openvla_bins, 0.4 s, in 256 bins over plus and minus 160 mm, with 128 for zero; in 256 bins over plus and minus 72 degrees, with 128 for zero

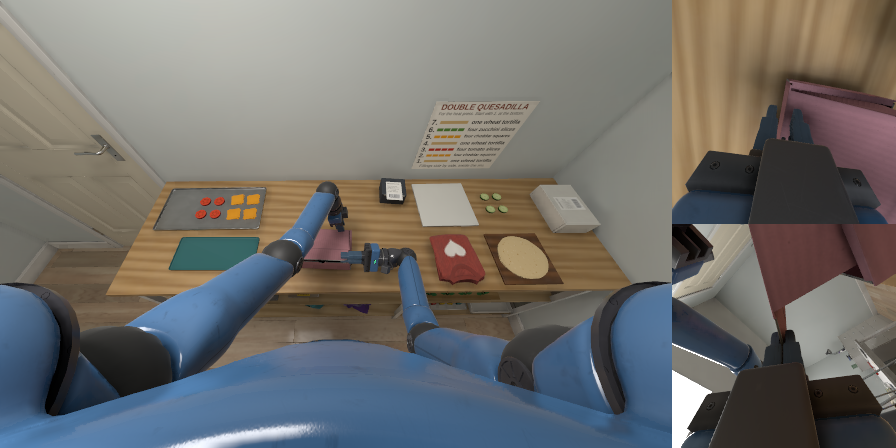R 29 119 804, -100 -2 -2, -2 89 46, 6. L 21 10 958, 23 54 81, -5 84 -54, 20. Base. Head 0 57. Camera 909, 0 -54 -84

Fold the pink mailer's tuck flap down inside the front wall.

128 125 131 163 129 127 0 128 129 127 128 128 128 54 128 128 128 128 128
